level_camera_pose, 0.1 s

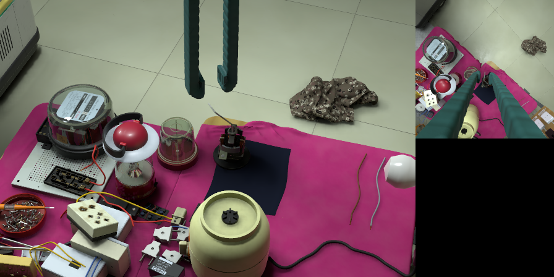R 4 919 1053, 0 100 0, 94 0 33, 36. Camera 1096, 0 72 70, 100 0 0
R501730513500600500594500533036

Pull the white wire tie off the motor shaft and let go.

R501737513500600500594500533036
